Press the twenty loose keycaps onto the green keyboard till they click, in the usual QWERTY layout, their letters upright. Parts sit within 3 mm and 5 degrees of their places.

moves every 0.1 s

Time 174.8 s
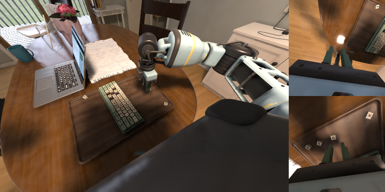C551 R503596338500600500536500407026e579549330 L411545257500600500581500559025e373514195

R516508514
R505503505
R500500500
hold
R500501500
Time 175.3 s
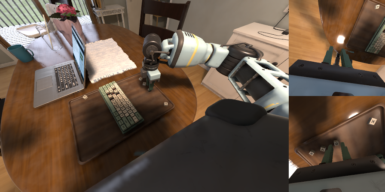C551 R506597340500600500534500406026e583550329 L411546257500600500581500559025e373514195

R500507500
R500513500
R500514500
R500511500
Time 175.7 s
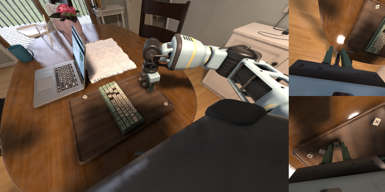C551 R506601340500600500534500406026e583551329 L411546257500600500581500559025e373514195

hold
R500502500
hold
R500500500501500500487
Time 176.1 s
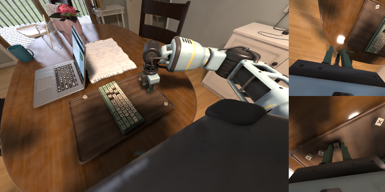C551 R506603340500600500534500406026e583552329 L411546257500600500581500558025e373514195

R500500500
R500500500500500500500
hold
hold
R500500500500500500493
R500500500500500500504
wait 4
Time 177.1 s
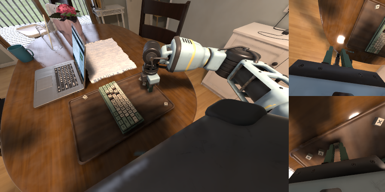C551 R506603340500600501534501406017e583552329 L411546257500600500581500559025e373514195

R500488500e501491501
R498477500500501500500
R488473497500508500500
R475477494500517500500
